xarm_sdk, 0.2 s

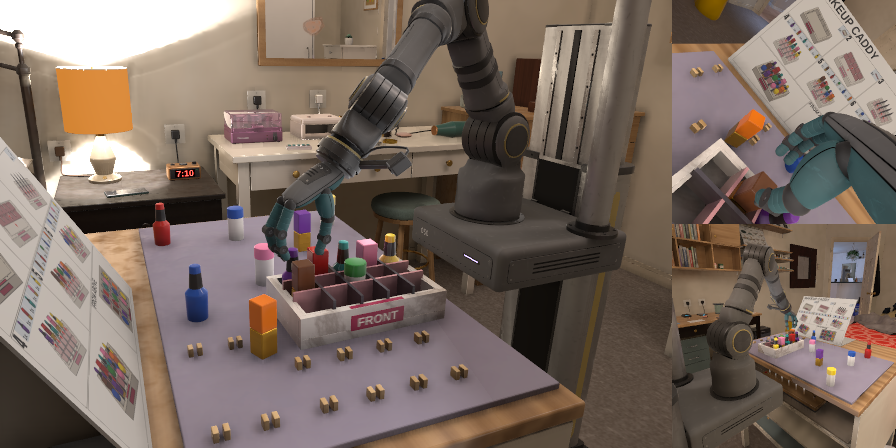R 542 223 121, 5 0 -100, 99 9 5, 38, tips 12 14 105, 17 65 105, 4 65 105. Base. Camera 767 843 377, -38 -87 -32, -92 39 2
arm.set_servo_cartesian([542.2, 222.9, 120.9, 177.2, 0.5, 95.0])
arm.set_gripper_position(403)
arm.move_thumb(12.3, 14.0, 104.8)
arm.move_index(17.4, 64.9, 105.4)
arm.move_middle(3.6, 64.9, 105.0)
base.move(0.0, 0.0, 0.0)

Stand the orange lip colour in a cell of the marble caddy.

arm.set_servo_cartesian([577.7, 250.1, 127.5, 179.0, 0.1, 105.5])
arm.set_gripper_position(411)
arm.move_thumb(12.5, 13.4, 104.7)
arm.move_index(17.4, 65.1, 105.3)
base.move(0.0, -0.2, 0.0)
